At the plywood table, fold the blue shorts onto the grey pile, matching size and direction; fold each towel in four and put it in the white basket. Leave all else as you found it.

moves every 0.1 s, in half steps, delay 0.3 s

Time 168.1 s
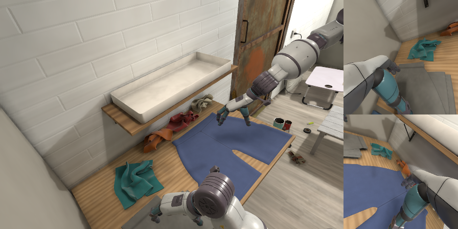C538 R561672439500600500402500521119t521487652i530630654m506630655e686574473 L486674323500600500598500480119t521513652i530370654m506370654e569693252

hold
B499498500
B496494500
B491487500
B486481500
B482475500
B479470500
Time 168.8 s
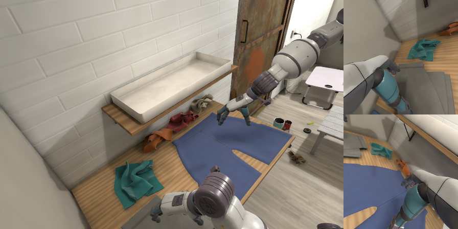C538 R562672440500600501402500521119t521487652i530630654m506630655e687574474 L487674323501600500598499480119t521513652i530370654m506370654e570693253

B476466500
B475465500
B474464501
B475464501
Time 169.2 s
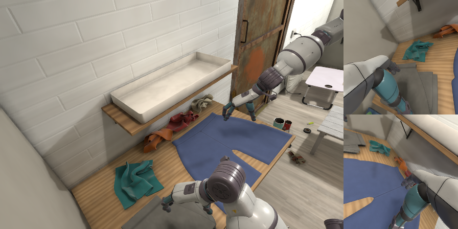C538 R572672449500600501402500521119t521487652i530630654m506630655e695574482 L497674333500600500598500480119t521513652i530370654m506370654e578693261

B476465500
B478468500
B480472500
B483477500
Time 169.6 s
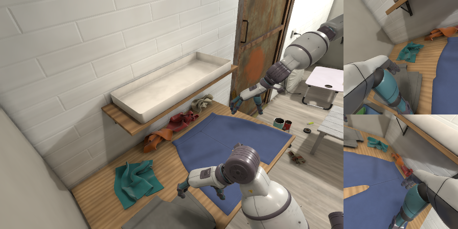C538 R585672461500600500402500520119t521487652i530630654m506630655e709574494 L511674345500600500598500480119t521513652i530370654m506370654e592693273

B487483500
B492489500
hold
hold
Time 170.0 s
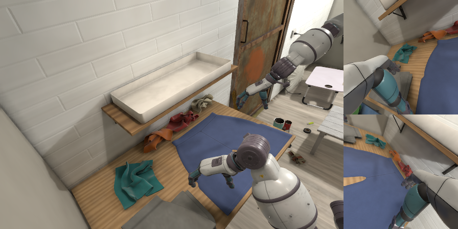C538 R596672471500600500402500520119t521487652i530630654m506630655e720574504 L521674355500600500598500480119t521513652i530370654m506370654e603693283

hold
hold
hold
hold
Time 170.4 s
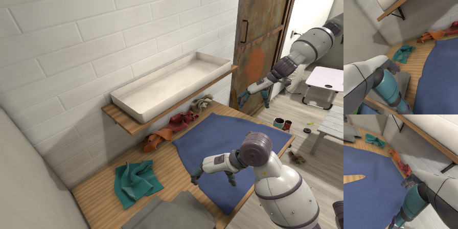C538 R597672472500600500402500520119t521487652i530630654m506630655e722574507 L522674356500600500598500480119t521513652i530370654m506370654e605693286

hold
hold
hold
hold
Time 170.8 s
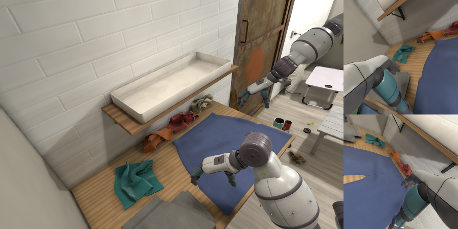C538 R597672472500600500402500520119t521487652i530630654m506630655e722574506 L522674356500600500598500480119t521513652i530370654m506370654e605693286

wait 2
R500500504
R499500508500502502500
R501502514502504502500e511520507
R502502518504504502500e515528510
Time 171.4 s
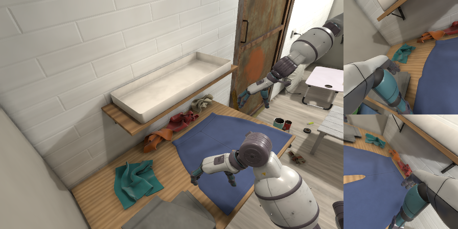C538 R597672472500600500402500520119t521487652i530630654m506630655e722574507 L522674356500600500598500480119t521513652i530370654m506370654e605693286

R501502524504506504500e519534510
R501504530504506504500e521540510
R501508532504508504500e523548512
R500508534504508504500e525554513
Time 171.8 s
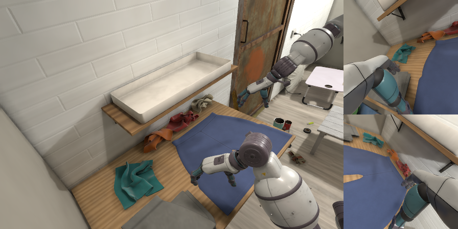C538 R597673475499600502403498522119t521487652i530630654m506630655e724577508 L522674356500600500598500480119t521513652i530370654m506370654e605693286

R498508536503510506500e525562513
R496512538505510507500e521568512
R494514536505510507500e519578512
R492518533505512507500e519588512
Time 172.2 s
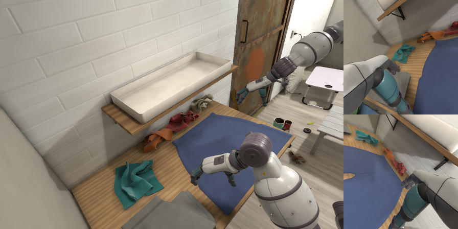C538 R597674482495600504404494527119t521487652i530630654m506630655e729587510 L522674356500600500598500480119t521513652i530370654m506370654e605693286

R489520529505512507500e509590509
R487522525505512507500e506594505
R482522520505512507500e500598502
R476520516505512509500e492600499 Le500500500
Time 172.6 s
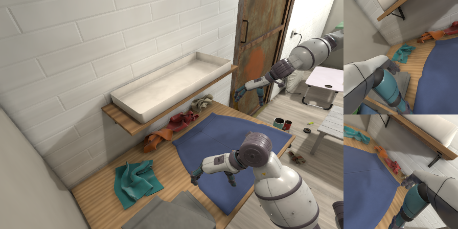C538 R596676489491599507407489535119t521487652i530630654m506630655e733602513 L522674356500600500598500480119t521513652i530370654m506370654e605693286

R475526507503512506500e484600496
R464516502505510509500e471606491
R465536490503510506500e465612488
R459518490503510508500e461594486
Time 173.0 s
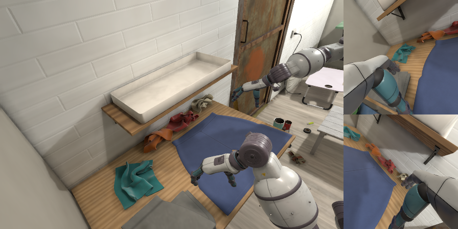C538 R593682494487599510411484542119t521486652i530630654m506630655e733621513 L522675356501600500598499480119t521513652i530370654m506370654e605695286

R458516482503508506500e455588483
R456510477503508506500e450582481
R455506471503508506500e446576478
R453504469503508506500e444568478
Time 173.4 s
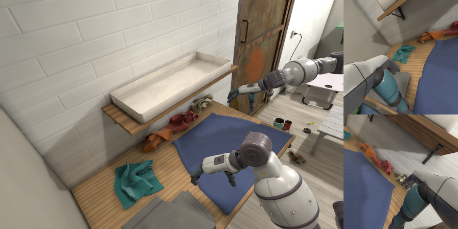C538 R585685494483598513415478548119t521486652i530630654m506630654e727642511 L522674356500600500598500480119t521513652i530370654m506370654e605693286

R453498467503506508500e444562476
R455496465503506506500e444558474
R460494464503504506500e446548474
R461492466503504506500e448538476
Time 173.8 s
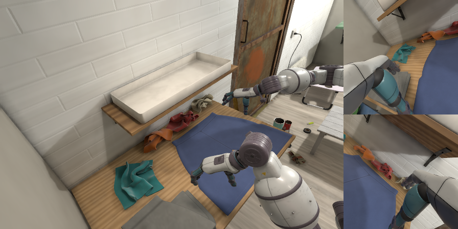C538 R575686488479596516419474553119t521486652i530630654m506630654e716658507 L522674356500600500598500480119t521513652i530370654m506370654e605693286

R465492468504504504500
R469490471502502504500
R475490473502502504500
R482492478502502504500
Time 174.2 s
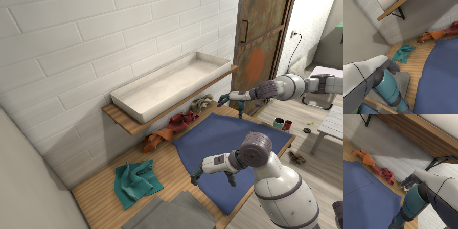C538 R566685481475595519422469555119t521486652i530630654m506630654e704668502 L522674356500600500598500480119t521513652i530370654m506370654e605693286

R486494484
R491496491
R494498495
hold
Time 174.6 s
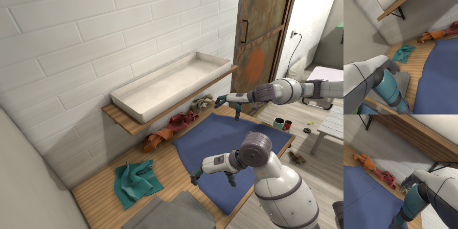C538 R561683476473594520424466556119t521486652i530630654m506630654e697673498 L522674356500600500598500480119t521513652i530370654m506370654e605693286

hold
hold
R479504488498504500500t500503501i500497501m500496500 L502506498500506500500t500497501i500503501m500503500
R454506475498506498500t500506501i500496501m500498500 L504514498500512500500t500494501i500504501m500502500
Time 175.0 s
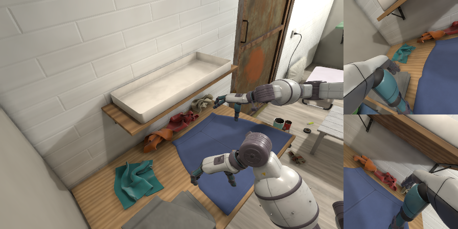C538 R559683474473594520424466556119t521486652i530630654m506630654e695674497 L522674356500600500598500480119t521513652i530370654m506370654e605693286

R441510466496504496500t500501500i500499500m500499500 L504520496500516500500t500499500i500501500m500501500
R439508464496504496500t500502500i500498500m500497500 L504522496500516500500t500498500i500502500m500503500
R439508464496506496500t500503500i500496500m500495500 L506520497500518500500t500497500i500504500m500505500
R439508464498506498500t500508501i500492501m500494500e424512458 L508518497502518500500t500492501i500506500m500506500
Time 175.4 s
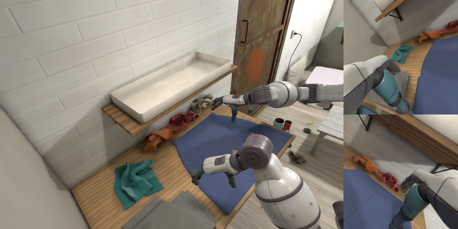C538 R554683471474595520425468558116t522491653i530626655m506628654e689677494 L523676356500600500597500475116t522509653i530374655m506372654e606694285

R435510463498506498500i500495500m500492500e426506456 L508520497502518500500i500505500m500505500
R432510461496506496500t500506500i500495500e425506452 L508522497502518500500t500495500i500505500m500506500
R430510459496506496500t500508500i500493500m500493500e421506446 L506522497500520500500t500496500i500506500m500508500
R430510459496506496500t500505500i500491500m500494500e423502446 L506524497500520498500t500495500i500507500m500506500
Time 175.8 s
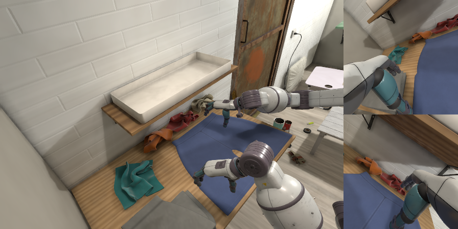C538 R541686464478596518427471562106t522495653i530621655m506623654e673681485 L524680355500600500593500462106t522505653i530379655m506377654e608696281

R428510458496506498500t500506500i500489500m500492500e425498444 L508522497500520498500t500495500i500505500m500507500
R426510458496506498500t500505500i500490500m500491500e426494442 L508522497502520500500t500494500i500506500m500506500
R428512456496506496500t500508500i500491500m500490500e428492440 L508524497502520500500t500493500i500506500m500508500
R428510458496508496500t500510500i500496500m500489500e430486438 L506524497500520500500t500491500i500506500
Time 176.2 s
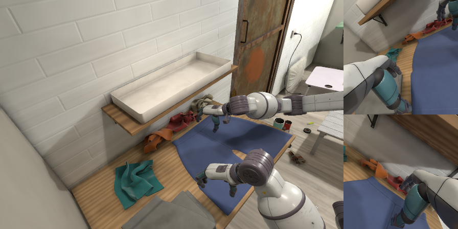C538 R526688455482597516429476566089t522503653i530611655m506614654e657681474 L526685355500600499586499450093t522499653i530386654m506385654e611698277

R430510461496506498500t500511500i500496500m500490500 L506522497500520500500t500489500i500506500m500505500
R431512463496506498500t500510500i500495500m500495500 L508520497502520500500t500490500i500506500m500506500
R434522477494504495500t500503500m500496500 L508522497502518500500t500492500i500505500m500508500
R437528491491502491500t500502500i500496500 L506522497500516500500t500498500i500505500m500505500
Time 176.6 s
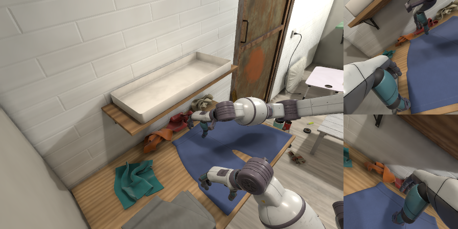C538 R511690446487598514431481570069t522512653i530602655m506601654e641679462 L527689354500600499578500437076t522490653i530393654m506393654e613700274

R439536502489500491500t500504500i500496500m500497500 L506528497500510500500t500498500i500505500m500505500
R441536504489500491500t500512498i500492499m500496499 L504536496500506498500t500501500i500501500m500501500
R443536504489500491500t500501500i500499500m499500500 L504544496500502498500t500492499i500505500m500504500
R447532503489500493500i500502500m500501500 L502540496t499500500i500501500m500501500
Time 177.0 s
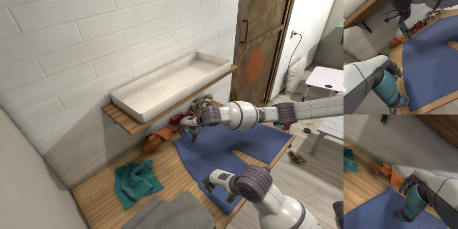C538 R498695442493599508432489573057t522519653i530597655m506596654e629675449 L529694354499600500569500428061t522482653i530400654m506400654e615701271

R468522503 L504526496t500497500i500503500m500502500
Lt500502500i500501500
R500500504500500502500 Lt500501500
L500498502
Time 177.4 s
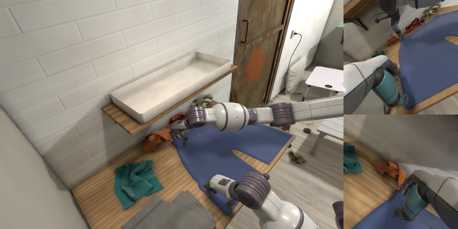C538 R487702442501600500432500573053t522522653i530595655m506595654e620667439 L530702353500600500569500427055t521479653i530404655m506403654e619704269

hold
hold
hold
R502506500 L502506500
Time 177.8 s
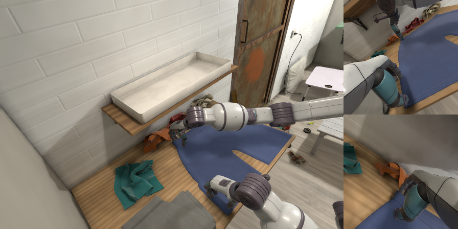C538 R487702442500600500432500573054t521521653i530595655m506595654e619666438 L530702353500600500569500427055t521480653i530404655m506404654e619705268

R502514500 L504514502
R502518500 L504518502
R502518500e503504506 L504518502
R502518500500498500500 L504518500
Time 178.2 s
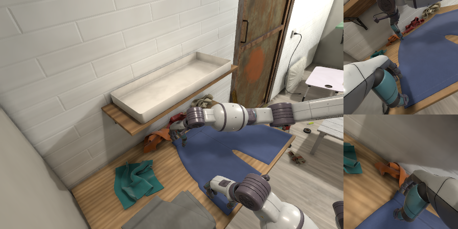C538 R487703442500600500432500573054t521521653i530595655m506595654e619667438 L530703353500600500569500427055t521480653i530405655m506404654e619705268

R502516500 L504518500
R502510498 L502510500
hold
hold
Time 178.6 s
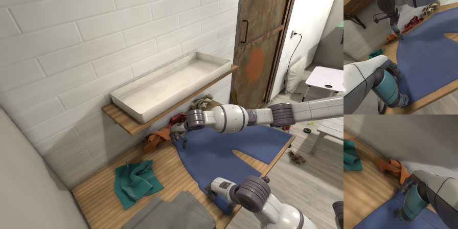C538 R487707442500600500431500573054t522521653i530595655m506595654e620668439 L531707353500600500569500427055t521480653i530405655m506404654e622707268

hold
R498502500 L500502500
R498504500 L500504500
R500506500 L500508500
R502508500 L500508500
R500508500 L500508500
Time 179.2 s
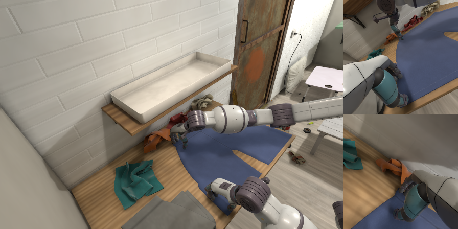C538 R487708442500600500431500573054t522521653i530596655m506595654e620669439 L531708353500600500569500427055t521480653i530405655m506404654e622707268

R500506500 L500506500
R500508500 L500508500
L500510500
Li500499500
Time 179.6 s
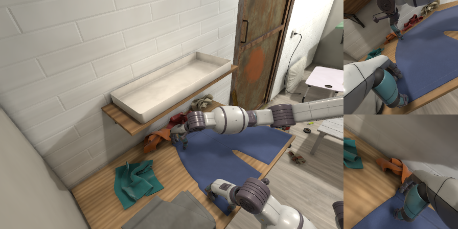C538 R487709442500600500431500573054t522521653i530596655m506595654e620669439 L531710353500600500569500427055t521480653i530405655m506404654e623708268

hold
R500508498t500501500 L498510502
R502510498t500508499i500496500m500498500 L496508504t501491499i500506499m500503499
R502510496t501518497i500489498m500495499 L496508504t501480497i500512499m500507499
R502510496t502528494i500481497m500491498 L495508506t503468493i500519497m500510498
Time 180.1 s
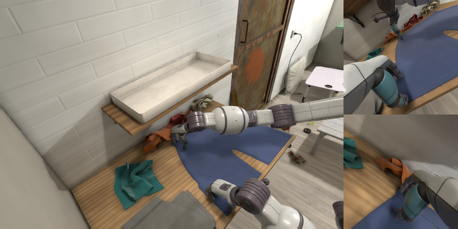C538 R487709442499600500431499573055t522521653i530596655m506596654e620669439 L531710353500600500569500427055t521480653i530404654m506404654e623708268

R502508496t503531491i500479495m500488497 L495508506t503469492i500520496m500511498
R504508496t502523493i500483496m500489498 L494508503t502479494i500517496m500511498
R505506494t501513496i500489497m500491499 L496504502t500491498i500511498m500508499
R505504494t499502501i500496500m500495500 L496504502t499501501i500506499m500505500
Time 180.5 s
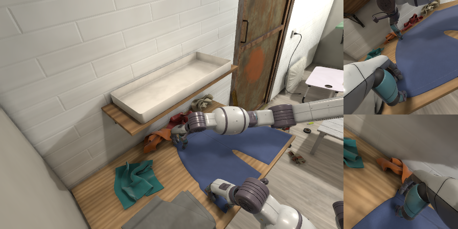C538 R488709441499600500431499573032t522536651i530586653m506591653e621670439 L531710354500600500569500427030t522463651i530414654m506411653e622707268

R505506494t499499502i500497501m500496501 L496506504t499502502i500504500m500503501
R504506496t499495503i500499501m500498501 L494508503t499505503i500502500
R502508496i500500501m500498501 L494508503500500500500i500501501m500501501
R502510496t499494503i500501501m500498501 L494508503t499504502i500499501
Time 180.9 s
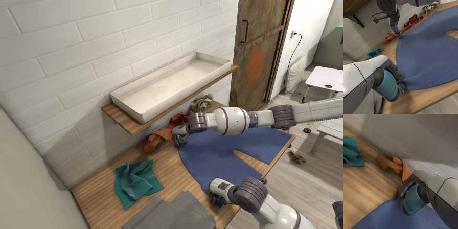C538 R489710440499600500431500573000t524555646i530573651m506580651e621671439 L530711355500600500569500427004t524448647i530425652m506421652e622707269

R503510494t499497502 L496508504t500500501i500500501m500501501
R505510494 L496508504
R505512494t501506498i500496499m500496499 L494510503t500491498i500505499m500503500
R505512494t501511496i500493498m500495499 L493510505t501486495i500509497m500505498
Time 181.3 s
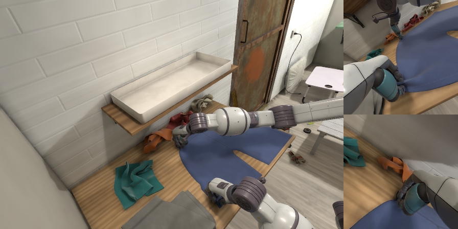C538 R490710440499600500431499573004t523550649i530572652m506578652e622672439 L529711356500600500569500427007t523453650i530428652m506424653e622707270

Rt502518493i500488496m500492498 L493510505t502478491i500514495m500508497
R502510496t502517493i500488496m500493498 L493508505
R504508496t502516493i500488496m500493498 Lt503478491i499515495m500506498
R504508496i499487495m500495499 L495510506t503478491i499516494m500506498
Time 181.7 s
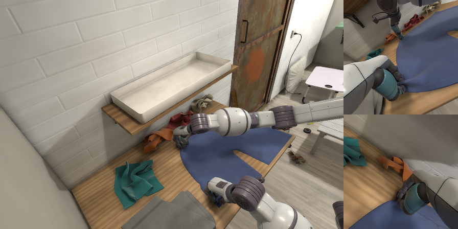C538 R490710439499600500431499573000t523553649i530570652m506575652e622673439 L528710357500600500569500427003t522451650i530429652m506426653e621707271

R502510496t503516493i499485494m500496499 L495510506t503477491i499517494m500506498
R502510496i499484494m500496499 L493510505t503476490m501507498
R502510496t504517493 Li499518493
Ri499483494 L496510504t503475490
